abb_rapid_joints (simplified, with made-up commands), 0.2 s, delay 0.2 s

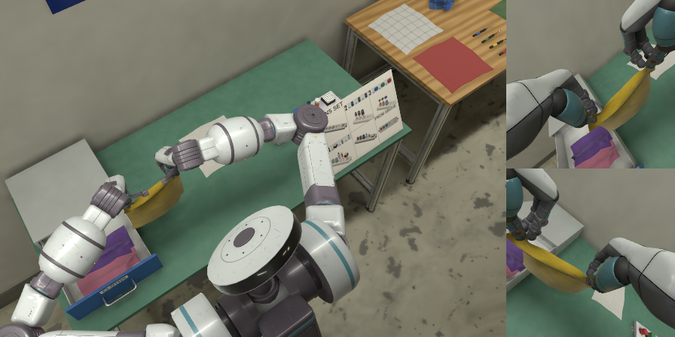R joints 109 36 -71 122 59 -95 72, 643 -7 356, 0 0 -100, 99 14 0, 0, tips 23 62 150, 30 80 154, 6 55 152. L joints 114 59 -77 126 67 -80 57, 644 177 356, 1 0 -100, -98 17 -1, 0, tips 20 -47 154, 30 -63 155, 6 -59 154. Torso joints 474. Base. Camera -260 201 1742, 46 -27 -85, -57 -82 -5
T_ROB_R: MoveAbsJ [109.1,36.2,-71.4,122.4,59.2,-95.4,71.8], v10, fine, tool0;
T_ROB_R: g_MoveTo 0.0;
T_ROB_R: Set_thumb [23.5,62.1,150.1];
T_ROB_R: Set_index [29.5,80.0,153.6];
T_ROB_R: Set_middle [6.1,55.3,151.7];
T_ROB_L: MoveAbsJ [114.4,59.2,-76.9,126.4,67.0,-80.5,57.5], v10, fine, tool0;
T_ROB_L: g_MoveTo 0.0;
T_ROB_L: Set_thumb [20.3,-46.7,154.5];
T_ROB_L: Set_index [30.4,-63.4,155.1];
T_ROB_L: Set_middle [5.7,-58.9,153.8];
Set_torso [474.1];
Set_base [0.0,0.0,0.0];

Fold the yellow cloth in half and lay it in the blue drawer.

T_ROB_R: MoveAbsJ [110.4,28.3,-73.4,118.2,57.6,-96.9,75.2], v200, fine, tool0;
T_ROB_R: Set_thumb [22.8,69.9,146.9];
T_ROB_R: Set_index [29.3,74.4,151.8];
T_ROB_R: Set_middle [6.2,54.6,151.1];
T_ROB_L: MoveAbsJ [113.8,66.2,-76.5,125.0,69.4,-76.8,50.4], v200, fine, tool0;
T_ROB_L: Set_thumb [23.0,-70.5,145.9];
T_ROB_L: Set_index [28.8,-49.2,149.9];
T_ROB_L: Set_middle [6.5,-55.1,151.8];
Set_base [0.1,-0.2,0.0];
